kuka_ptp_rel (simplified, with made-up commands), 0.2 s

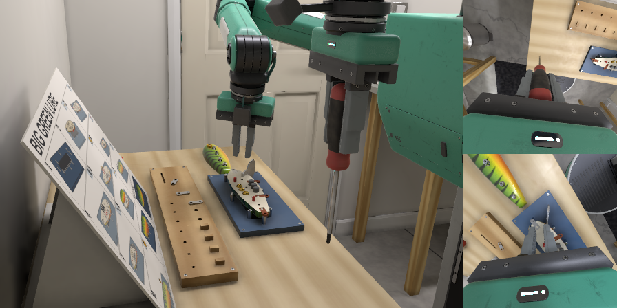R joints 107 35 -105 120 -82 87 20, 474 -139 68, -1 -14 -99, -89 46 -6, 15. L joints 124 58 -101 115 113 -98 57, 486 277 230, -1 0 -100, 0 -100 0, 29. Torso joints 571. Base. Camera 747 725 387, -26 -90 -34, -96 27 3

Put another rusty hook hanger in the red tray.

R: PTP_REL {A1 1.15, A2 -1.01, A3 -0.40, A4 1.03, A5 1.15, A6 -3.03, A7 20.80}
L: PTP_REL {A1 0.11, A2 -0.04, A3 0.07, A4 -0.10, A5 0.13, A6 -0.14, A7 -0.01}
L: GRIP(18.7)
SET_torso({t1 -1.4})
